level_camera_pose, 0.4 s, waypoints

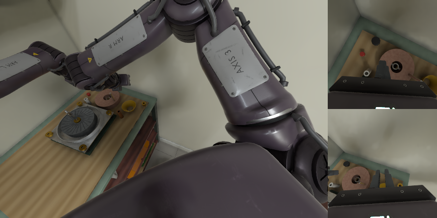R -209 382 446, -3 68 73, 100 0 4, 13. L -428 457 485, 1 93 38, 100 0 -2, 0. Base. Head -25 54. Camera 1438, 0 82 58, 100 0 0
R448596361497568573600500504013 L393614371501593538600500498000 B500500500 E500500

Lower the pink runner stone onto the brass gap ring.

R436614365499567574600500502000 L386622368500593538600500500000
